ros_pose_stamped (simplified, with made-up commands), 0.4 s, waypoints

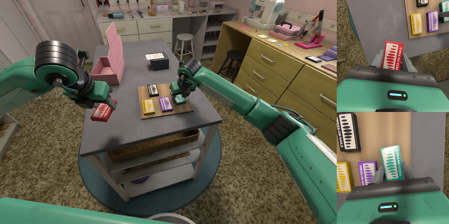R 695 25 829, 33 16 -93, 45 -89 0, 52. L 461 273 961, 38 -1 -92, 0 -100 1, 52. Base. Head 7 46. Camera 135 12 1297, 69 8 -72, 12 -99 0
right_pose: {position: {x: 0.6953, y: 0.0251, z: 0.8286}, orientation: {x: -0.956, y: -0.226, z: -0.183, w: 0.041}}
right_gripper: {position: 0.0521}
left_pose: {position: {x: 0.4606, y: 0.2727, z: 0.9606}, orientation: {x: 0.981, y: 0.001, z: 0.195, w: 0.003}}
left_gripper: {position: 0.0517}
base: {forward: 0.0000, left: 0.0000, turn_left: 0.000}
head: {pan: 0.123, tilt: 0.799}

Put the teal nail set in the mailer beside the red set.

right_pose: {position: {x: 0.6926, y: 0.0245, z: 0.8431}, orientation: {x: -0.956, y: -0.227, z: -0.182, w: 0.041}}
right_gripper: {position: 0.0504}
left_pose: {position: {x: 0.4606, y: 0.2724, z: 0.9608}, orientation: {x: 0.981, y: 0.001, z: 0.195, w: 0.003}}
left_gripper: {position: 0.0504}
base: {forward: 0.0001, left: -0.0001, turn_left: 0.000}
